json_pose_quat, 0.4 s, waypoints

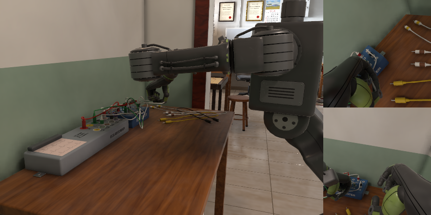R 458 -201 212, 28 58 -77, 92 6 38, 13, tips 17 27 106, 18 67 108, 6 44 74, -10 40 66, -22 39 60. L 504 -52 78, -1 -5 -100, -99 12 1, 0, tips 18 -43 102, 19 -55 105, 6 -45 70, -10 -40 61, -21 -40 55. Base. Camera -57 911 333, 48 -84 -23, -87 -50 1
{"right": {"position": [0.458, -0.201, 0.212], "rotation": [0.082, -0.598, -0.725, -0.332], "gripper": 0.013, "thumb": [0.017, 0.027, 0.106], "index": [0.018, 0.067, 0.108], "middle": [0.006, 0.044, 0.074], "ring": [-0.010, 0.040, 0.066], "little": [-0.022, 0.039, 0.060]}, "left": {"position": [0.504, -0.052, 0.078], "rotation": [0.021, 0.661, -0.750, 0.013], "gripper": 0.000, "thumb": [0.018, -0.043, 0.102], "index": [0.019, -0.055, 0.105], "middle": [0.006, -0.045, 0.070], "ring": [-0.010, -0.040, 0.061], "little": [-0.021, -0.040, 0.055]}, "base": [0.000, 0.000, 0.000]}

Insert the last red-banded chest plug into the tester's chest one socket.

{"right": {"position": [0.458, -0.202, 0.212], "rotation": [0.082, -0.598, -0.725, -0.333], "little": [-0.021, 0.039, 0.060]}, "left": {"position": [0.497, -0.055, 0.076], "rotation": [0.019, 0.658, -0.753, 0.015], "gripper": 0.025, "thumb": [0.018, -0.016, 0.108], "index": [0.017, -0.071, 0.108], "middle": [0.006, -0.043, 0.077], "ring": [-0.010, -0.040, 0.065], "little": [-0.021, -0.039, 0.059]}}
